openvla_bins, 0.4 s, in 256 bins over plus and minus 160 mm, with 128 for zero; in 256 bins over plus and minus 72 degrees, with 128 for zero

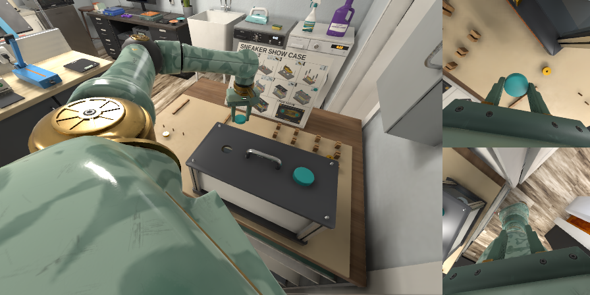R 243 197 128, 0 66 76, 39 69 -60, 38. L 76 -118 678, 0 65 76, -99 8 -7, 46. Base. Head 57 49. Camera 1412, 0 -65 -76

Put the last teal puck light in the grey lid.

128 128 128 128 128 128 88 127 125 125 128 128 128 84 128 128 128 128 128
